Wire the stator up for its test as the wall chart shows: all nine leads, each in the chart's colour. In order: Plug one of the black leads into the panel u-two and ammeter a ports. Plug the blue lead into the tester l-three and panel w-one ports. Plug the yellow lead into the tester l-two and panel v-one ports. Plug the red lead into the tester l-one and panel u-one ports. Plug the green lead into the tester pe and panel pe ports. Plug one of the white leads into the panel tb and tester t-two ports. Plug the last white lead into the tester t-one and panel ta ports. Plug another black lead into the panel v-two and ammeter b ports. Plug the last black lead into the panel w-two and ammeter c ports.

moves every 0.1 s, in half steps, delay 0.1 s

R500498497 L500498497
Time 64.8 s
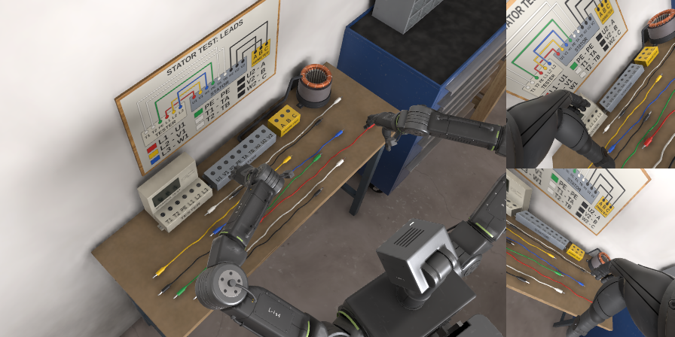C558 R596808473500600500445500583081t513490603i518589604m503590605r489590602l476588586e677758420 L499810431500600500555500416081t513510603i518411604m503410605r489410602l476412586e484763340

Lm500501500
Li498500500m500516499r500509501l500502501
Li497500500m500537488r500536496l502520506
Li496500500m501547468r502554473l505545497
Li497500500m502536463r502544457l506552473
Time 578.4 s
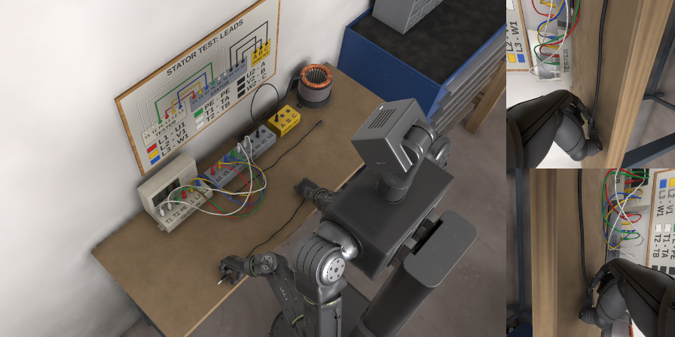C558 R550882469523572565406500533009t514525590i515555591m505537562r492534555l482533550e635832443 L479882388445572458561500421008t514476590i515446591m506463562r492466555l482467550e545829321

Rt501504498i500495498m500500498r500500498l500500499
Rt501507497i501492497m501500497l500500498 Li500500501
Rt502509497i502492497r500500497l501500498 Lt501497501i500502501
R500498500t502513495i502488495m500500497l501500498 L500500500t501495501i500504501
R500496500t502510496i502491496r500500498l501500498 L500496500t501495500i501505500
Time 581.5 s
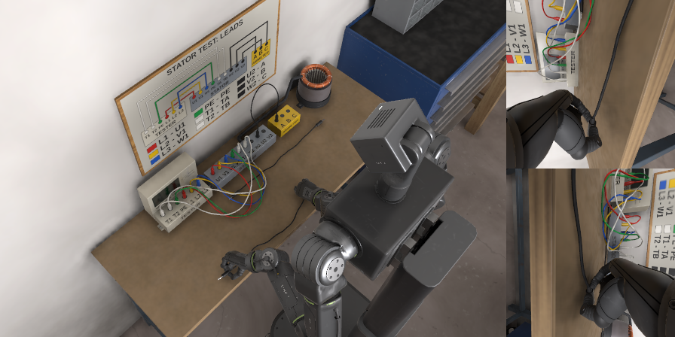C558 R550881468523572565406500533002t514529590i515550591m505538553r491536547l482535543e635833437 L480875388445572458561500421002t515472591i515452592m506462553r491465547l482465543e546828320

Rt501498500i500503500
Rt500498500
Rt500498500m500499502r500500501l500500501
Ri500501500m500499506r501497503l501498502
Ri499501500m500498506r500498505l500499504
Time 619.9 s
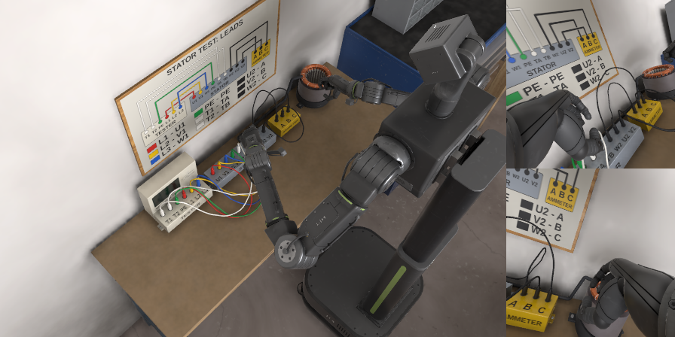C558 R565843546444582511453458578008t515525590i515554592m506537562r492533555l482533550e676827515 L506838490513587547541538417009t515476590i515446591m506464563r492466555l482467550e532813380

R575496505527494479500 L523510442492468529500
R575496505527494479500 L523512442492468529500
R575496505527494479500e562452515 L523512442492468529500
R573498506527494479500 L522514440492468529500
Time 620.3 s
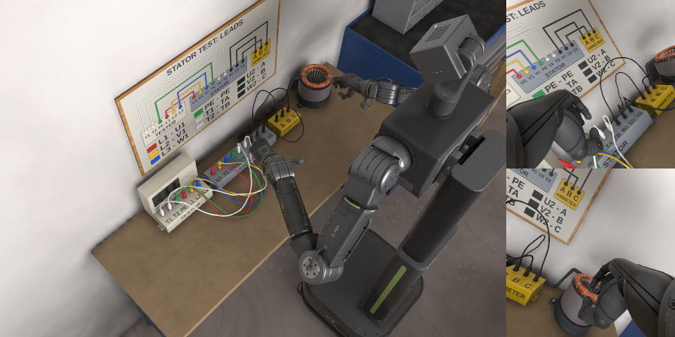C558 R579843548454586523444452568008t515525590i515554592m506537562r492533555l482533550e688820517 L509839480489589544549544424009t515476590i515446591m506464563r492466555l482467550e550820373

R573496506527494479500 L522514440492468529500
R569496504525496480500 L521514443491470527500
R547498502517498487500 L515510461493478518500
R523500500
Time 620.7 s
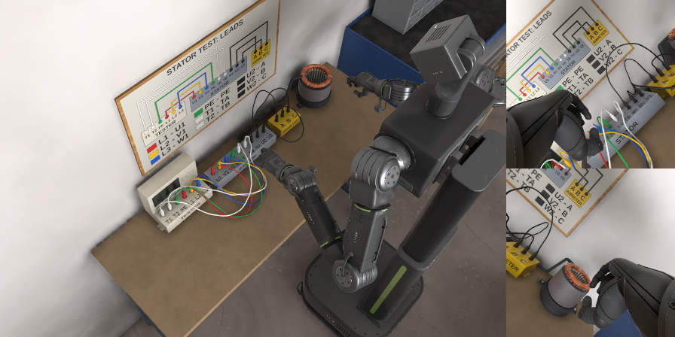C558 R591842550463586534436450559008t515525590i515554592m506537562r492533555l482533550e699810519 L512841470468587538554549432009t515476590i515446591m506464563r492466555l482467550e574825371

L501504494
L499504498498498501500
L499502498
hold
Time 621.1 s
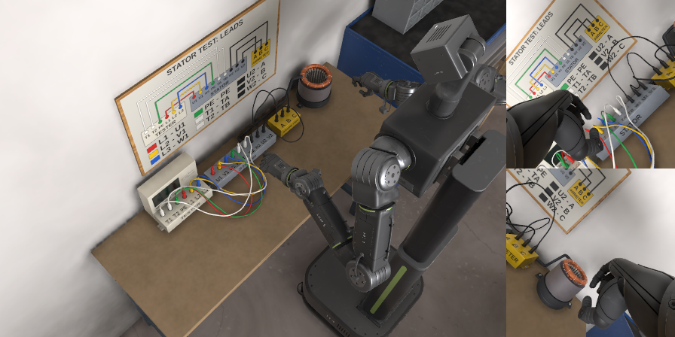C558 R596842550467586539434449556008t515525590i515554592m506537562r492533555l482533550e701808519 L513842467461586533556551434009t515476590i515446591m506464563r492466555l482467550e580825372

hold
hold
hold
hold
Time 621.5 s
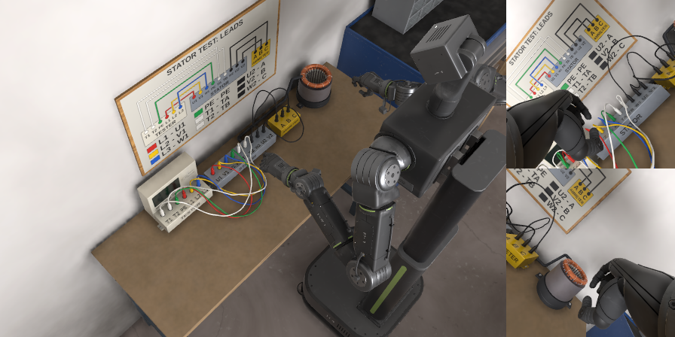C558 R596842550467586539434449556008t515525590i515554592m506537562r492533555l482533550e701809519 L513842467460586533556551434009t515476590i515446591m506464563r492466555l482467550e580825372

hold
hold
hold
hold
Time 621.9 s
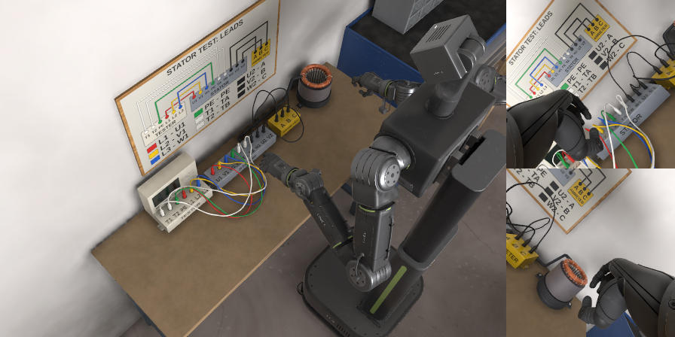C558 R596842550467586539434449556008t515525590i515554592m506537562r492533555l482533550e701809519 L513842467460586533556551434009t515476590i515446591m506464563r492466555l482467550e580825372

hold
hold
hold
hold
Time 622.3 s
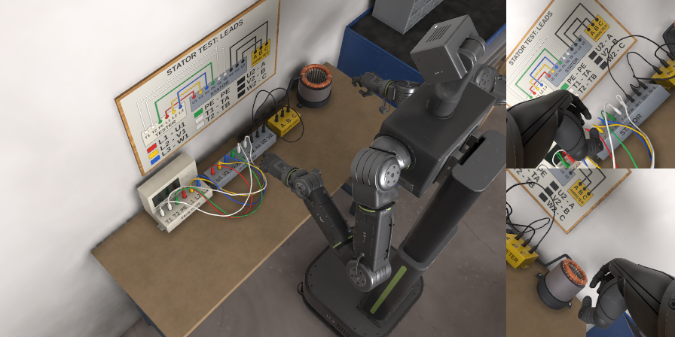C558 R596842550467586539434449556008t515525590i515554592m506537562r492533555l482533550e701809519 L513842467460586533556551434009t515476590i515446591m506464563r492466555l482467550e580825372

done
